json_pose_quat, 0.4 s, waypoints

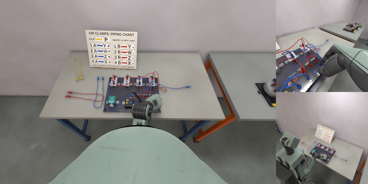R 500 -65 120, 43 23 -87, 41 -91 -4, 0, tips 20 43 149, 22 71 151, 8 54 76, -13 52 67. Base. Head 0 56. Camera 101 0 811, 56 0 -83, 0 -100 0
{"arm": {"position": [0.500, -0.065, 0.120], "rotation": [0.072, -0.946, -0.200, -0.243], "gripper": 0.000, "thumb": [0.020, 0.043, 0.149], "index": [0.022, 0.071, 0.151], "middle": [0.008, 0.054, 0.076], "ring": [-0.013, 0.052, 0.067]}, "base": [0.000, 0.000, 0.000], "head": [0.001, 0.977]}

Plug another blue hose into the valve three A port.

{"arm": {"position": [0.516, -0.055, 0.097], "rotation": [0.043, -0.946, -0.207, -0.245], "thumb": [0.021, 0.054, 0.146], "index": [0.023, 0.059, 0.148], "middle": [0.008, 0.055, 0.076], "ring": [-0.013, 0.050, 0.068]}, "base": [-0.001, 0.000, 0.000], "head": [-0.002, 0.977]}
